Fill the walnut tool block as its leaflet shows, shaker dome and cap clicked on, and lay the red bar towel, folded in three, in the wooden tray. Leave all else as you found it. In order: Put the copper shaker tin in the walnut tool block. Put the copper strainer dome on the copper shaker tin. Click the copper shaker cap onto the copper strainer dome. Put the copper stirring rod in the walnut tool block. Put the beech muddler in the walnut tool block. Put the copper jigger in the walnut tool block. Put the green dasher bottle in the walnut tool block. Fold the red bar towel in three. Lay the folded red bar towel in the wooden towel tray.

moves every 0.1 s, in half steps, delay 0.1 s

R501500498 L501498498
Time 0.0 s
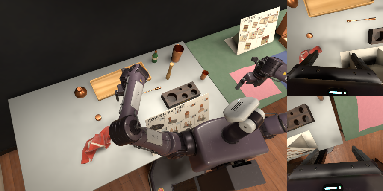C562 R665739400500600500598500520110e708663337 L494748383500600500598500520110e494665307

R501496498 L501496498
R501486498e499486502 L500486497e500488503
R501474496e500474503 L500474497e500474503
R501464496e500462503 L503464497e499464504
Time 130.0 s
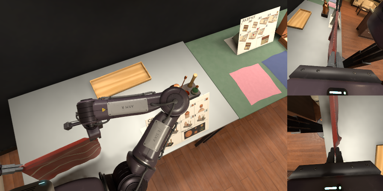C562 R456724319494598484458512590005e534642325 L385724286576561522541481411003e327677192

hold
hold
hold
hold
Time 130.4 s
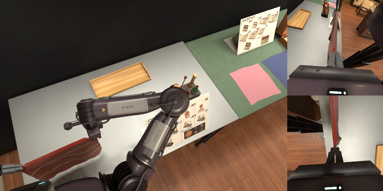C562 R456724319494598484458512590005e534642325 L385724286576561522541481411003e327677192

hold
R501502503502500501500 L500502500501500503500
R497512510506500502500 L495512509508500507500
R493528521511500504500 L492526518516500509500
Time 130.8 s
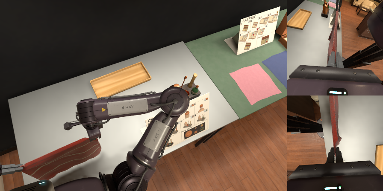C562 R455724319494599484458512590005e534642325 L385725286576561523541482411003e327677192

R486550539520500508500 L486542531524500512500
R476570555524500512500 L481556542531500516500
R473578565522500511500 L474568555531498516500
R472578571517500507500e466524529 L470574564527498515500
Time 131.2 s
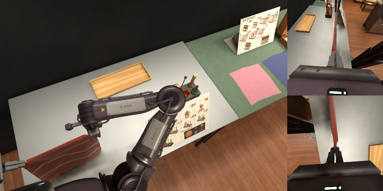C562 R452734326489599496458499591005e531646329 L382733292571562533542501409003e327677193

R469576572511500504500e457524531 L468576570518498510500
R469574572e451528531 L467576573508498507500
R469574572e449532530 L467576573
R471572573e445534527 L467574573
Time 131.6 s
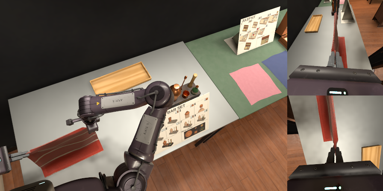C562 R444751342486599503458491590005e522651335 L375750307567561542542515410003e323677207

R472572571 L467574573
R472572571e450558524 L469574572
R472574571 L469574572
R473574571 L469574572
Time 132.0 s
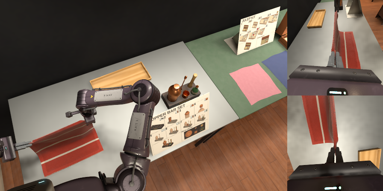C562 R437766357486599503458491590005e511660341 L367766323567561542542516410003e321681227

R472572571 L469572572
R475566566 L470566568
R483550549 L478550552
R490532531 L488532532
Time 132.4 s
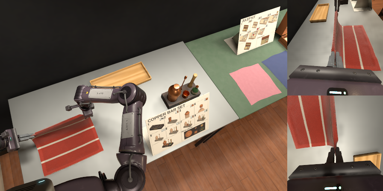C562 R430782372486599503458491590005e498672343 L360782339567561542542515410003e326690246

R500516513502500501500 L498514514
hold
hold
hold
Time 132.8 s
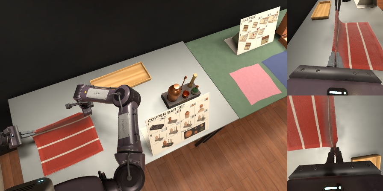C562 R428786376485599504458490590005e494675343 L358787343566562542542516411003e329694251

hold
hold
hold
R506508487504500501500 L502508486505500504500
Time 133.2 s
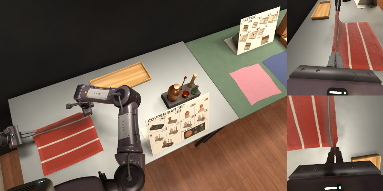C562 R428786376485599504458490590005e494675343 L358787344566562542542516411003e329694251

R513520473509500505500 L506520473512500508500e495506484
R519540452513502506500 L513540452517500512500e492512472
R527556435515502507500e545550497 L520556435521500513500
R531566428513500506500e544560495 L525566426519500512500
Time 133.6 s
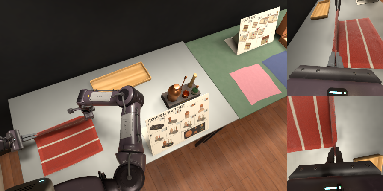C562 R430791371483598509459484590004e499677343 L360791338564561547541525412003e328695246

R534564433511500505500 L528564431513500511500
R526550450508500502500 L521550448508500507500
R518532468504500501519e510528495 L513532466505500504521
R509516484e508520496 L505516483503498503500
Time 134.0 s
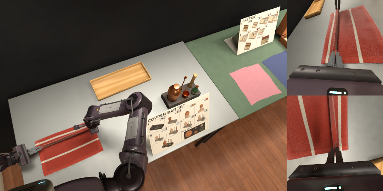C562 R436804357479596517459476588004e507687342 L365804325560560553539537415003e327701239

hold
L499498496499500502500
hold
hold
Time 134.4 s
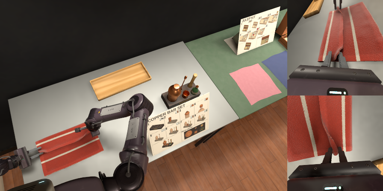C562 R437806355479596517459476588023e508689342 L365806323559560554539538416024e327702237

R503498499 L503498499
R508492500 L495490494495498503500
R516484503498500499504 L485478489487496507505
R526476504496500499500 L474466481479494512500
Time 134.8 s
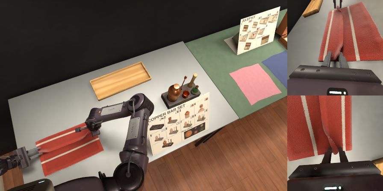C562 R438805356479596517459476588023e509689341 L364805322557563553539536415024e327701237

R531470501497500497508 L470462474474492515500
R533472494495500496500 L487472467473492519500
R533478481494500494500 L509490459474494523507
R527492460494502492500 L524504455477496526500
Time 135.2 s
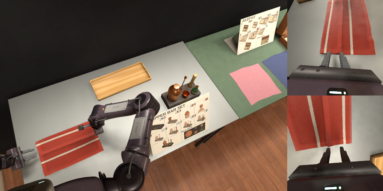C562 R444800355482597514459480589031e515685341 L360799316546578543540525412034e323690233

R520506441496502492505e491500501 L531510453479496527500
R517512432497500491500 L534512452477494526500
R514512429497500491500 L534512452478494524504e505508523
R514514429495502490500 L536512453480494525500
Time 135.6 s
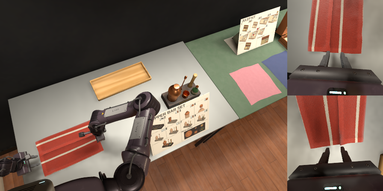C562 R448801343488599511458486590036e515684341 L366801306527592529540517410038e323687234

R513514433495502490505 L534512450477494526500
R512512441496500492500 L534510452477496526500
R512512449497500495500 L533510456480496525504
R509508463497500495500 L528508463483496522500
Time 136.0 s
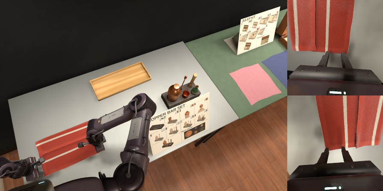C562 R451804329495600507458491590041e511688341 L374804295508599514540510409042e325690241

R506504473 L522504471486496517500
R502500486 L512502483493498510500
R502500494
hold
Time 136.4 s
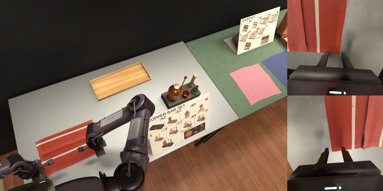C562 R452805324497600506458493591041e510690341 L377805291497600507541508409042e329693250

hold
L501498498
hold
R502498501
hold
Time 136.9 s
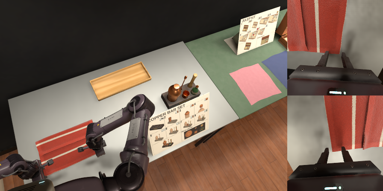C562 R452805324497600506458493591041e510690341 L377805290497600507542507409042e329693251

R502500501
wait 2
R501498498
R501504498 L503506499
R500516500 L504518499e507506513
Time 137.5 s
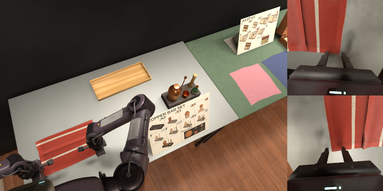C562 R452805325497600506458493591041e510690341 L377805290497600507542507409042e329693251

R502526501 L504526499e510510516
R502528501e497524495 L504528499
R501522503e502526492 L504520499
Re504516495 L501508498500498500500
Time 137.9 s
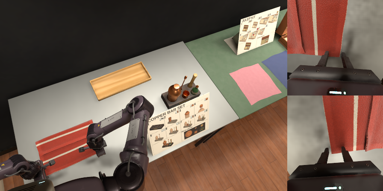C562 R452810325497600506458493590041e509693341 L378810291497600507542507409042e330695253

L501506498
hold
R503504499501500498460 L501506498500500500460
R503504499501500498460 L501506498500500500460
